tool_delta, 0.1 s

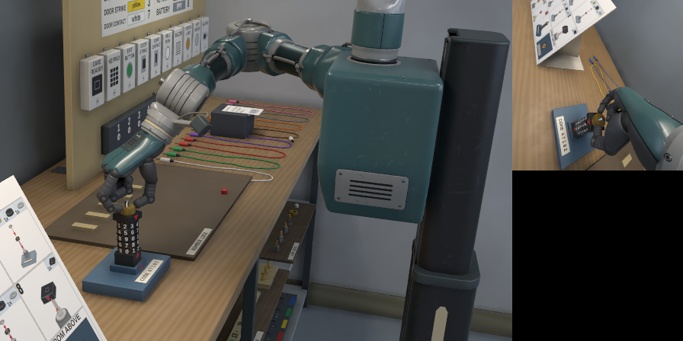R -189 474 1132, -1 100 -1, -83 -1 -55, 12, tips 12 28 107, 18 66 108, 6 44 64, -10 41 57, -22 41 52. Base. Camera 605, 2 32 95, 100 -6 0

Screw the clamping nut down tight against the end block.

R498499505501500515488t509525486i504479488m500501499r500501499l500500500 B500500500
